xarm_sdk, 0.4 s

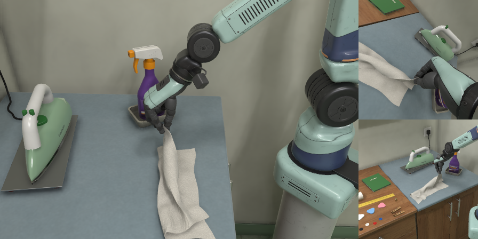R 278 342 94, -4 -7 -100, 56 82 -8, 0, tips 13 42 125, 18 52 126, 3 49 124, -10 43 56, -22 42 50. Camera -288 812 635, 60 -56 -57, -68 -73 0
arm.set_servo_cartesian([277.7, 341.8, 94.1, -175.1, 0.3, 145.6])
arm.set_gripper_position(0)
arm.move_thumb(13.3, 41.8, 125.2)
arm.move_index(17.7, 52.3, 126.0)
arm.move_middle(2.5, 48.5, 124.2)
arm.move_ring(-10.0, 42.7, 55.7)
arm.move_little(-21.6, 41.6, 50.4)

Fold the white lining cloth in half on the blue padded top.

arm.set_servo_cartesian([294.3, 364.5, 100.4, -180.4, 0.0, 145.7])
arm.move_thumb(18.1, 70.5, 112.7)
arm.move_index(19.5, 35.6, 119.3)
arm.move_middle(5.3, 39.0, 118.6)
arm.move_ring(-10.0, 42.5, 55.8)
arm.move_little(-21.2, 41.6, 50.5)
